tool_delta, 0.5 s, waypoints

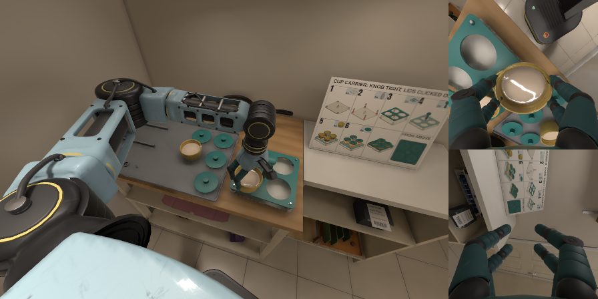R 538 380 83, 44 21 87, 9 -98 18, 36, tips 19 -26 131, 19 26 131, -19 26 131, -19 -26 131. L 75 464 296, -1 100 0, -90 -1 -44, 73, tips 19 45 131, 19 -45 131, -19 -43 131, -19 45 131. Base. Head 32 49. Camera 1010, 0 75 66, 100 0 0

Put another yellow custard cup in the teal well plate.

R500500500500500500499t500500500i500500500m500500500r500500500 L553414499501500495486t500486500i500521499m500521498r500480499 B500500500
